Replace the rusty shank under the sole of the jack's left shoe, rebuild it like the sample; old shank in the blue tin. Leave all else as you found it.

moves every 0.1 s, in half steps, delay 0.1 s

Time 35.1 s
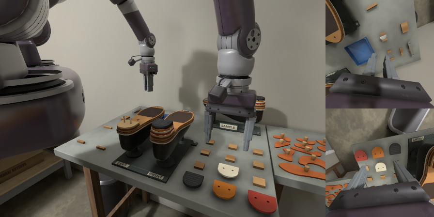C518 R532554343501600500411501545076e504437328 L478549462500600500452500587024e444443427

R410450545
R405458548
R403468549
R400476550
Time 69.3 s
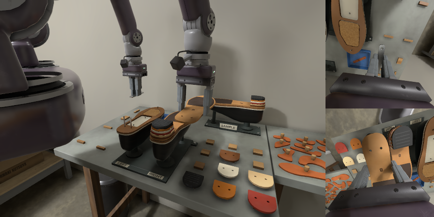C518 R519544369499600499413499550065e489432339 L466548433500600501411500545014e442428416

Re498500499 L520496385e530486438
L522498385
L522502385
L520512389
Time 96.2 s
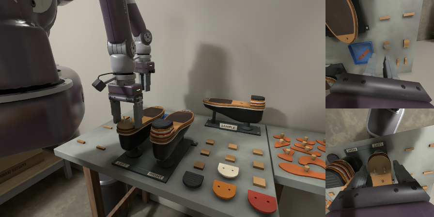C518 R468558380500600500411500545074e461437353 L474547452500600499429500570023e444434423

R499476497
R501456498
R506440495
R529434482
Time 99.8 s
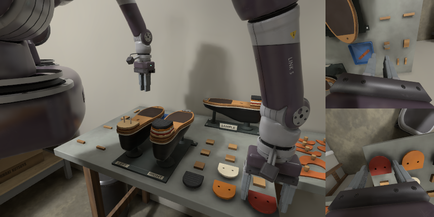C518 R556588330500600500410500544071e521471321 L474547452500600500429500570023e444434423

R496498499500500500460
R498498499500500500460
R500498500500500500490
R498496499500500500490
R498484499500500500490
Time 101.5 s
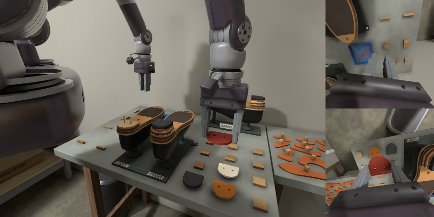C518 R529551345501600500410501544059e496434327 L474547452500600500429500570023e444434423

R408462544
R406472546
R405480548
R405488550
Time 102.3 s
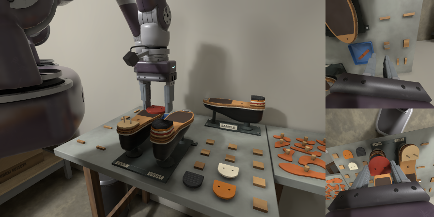C518 R490541367501600500410501544059e471424336 L474547452500600500429500570023e444434423

R405506548
R420524540
R440542529
R468544515
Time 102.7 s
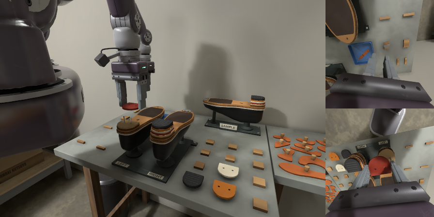C518 R472543377501600500410501544059e461426343 L474547452500600500429500570023e444434423

R488532505
hold
R499504496500500500500
hold
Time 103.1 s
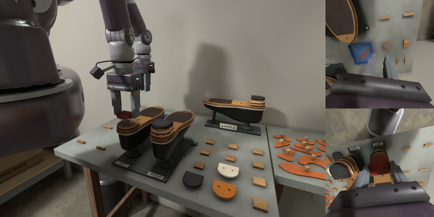C518 R468550380500600500410500544059e460431348 L474547452500600500429500570023e444434423

hold
hold
R499500497
R499504497500502500500
R499506497
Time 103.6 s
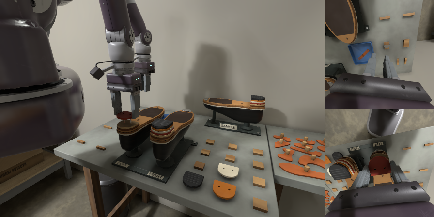C518 R468550379500600500410500544059e460431348 L474547452500600499429500570023e444434423

R499510497
R499510497
R499506497
hold
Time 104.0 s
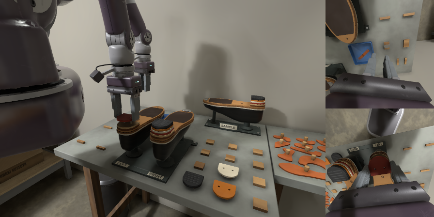C518 R467552379500600500411500545059e460433350 L474547452500600500429500570023e444434423

hold
R499506496
R501512496
R501516498
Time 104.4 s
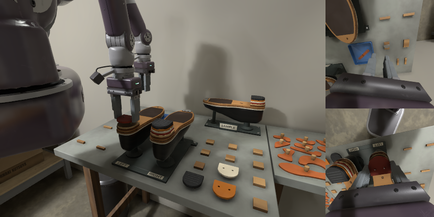C518 R468553379500600500411500545059e461433350 L474547452500600500429500570023e444434423

R499516497
hold
R499502497500500500513
hold
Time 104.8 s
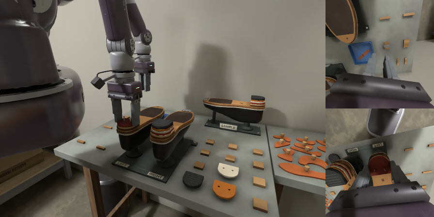C518 R468556379500600500411500545072e461436352 L474547452500600500429500570023e444434423

hold
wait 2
R499490496
R499480496
R501462498
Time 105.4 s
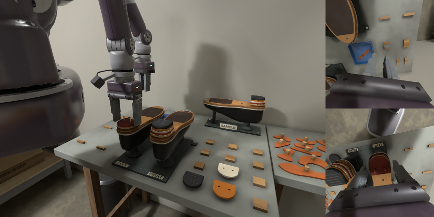C518 R467555379500600500411500545072e461435352 L474547452500600499429500570023e444434423

R505446497
R530440493
R560446483500498500500
R587466477
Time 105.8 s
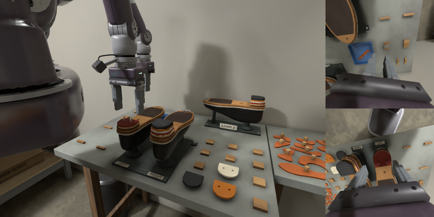C518 R472544378500600500411500545072e461428345 L474547452500600499429500570023e444434423

R601488473500500500500
R607500473
R607502475
R607504475
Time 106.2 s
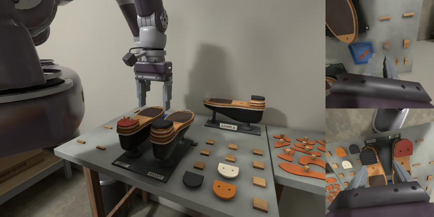C518 R493542373499600500411499545072e472427340 L474547452500600500429500570023e444434423

R605508472
R605516472
R603526472501500498497
R598542474
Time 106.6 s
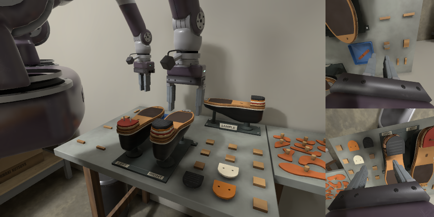C518 R515544367499600500411499545071e484430338 L474547452500600500429500570023e444434423

R591554476
R583568478
R574578479
R562586482
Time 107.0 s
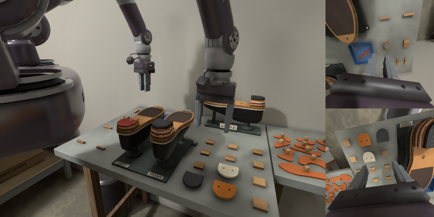C518 R534556362499600500410499545069e499442338 L474547452500600500429500570023e444434423

R554592483
R540596487
R528592492
R514570494
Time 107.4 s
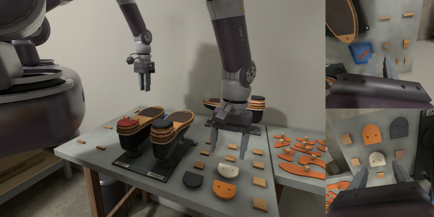C518 R544576359499600500411499545069e510459339 L474547452500600500429500570023e444434423

R506544495
R501520498
hold
R498500499
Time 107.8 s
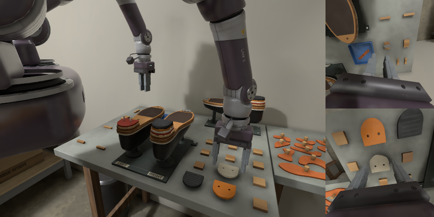C518 R546584359499600500411500545069e513469339 L474547452500600500429500570023e444434423

hold
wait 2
R499506497
R501514498
R501516498
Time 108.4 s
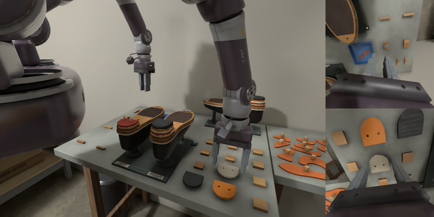C518 R545585359500600500410500545069e513469339 L474547452500600500429500570023e444434423

R500514500
R498508499
hold
R499498497
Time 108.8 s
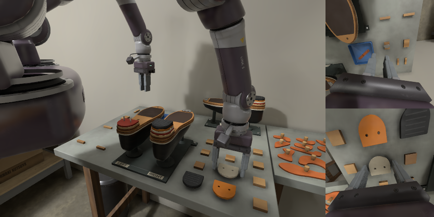C518 R546588359500600500410500545069e513472340 L474547452500600500429500570023e444434423

hold
R500498500501502498460
R498498499501502498460
R499498497500500500460
R499498497500500500490
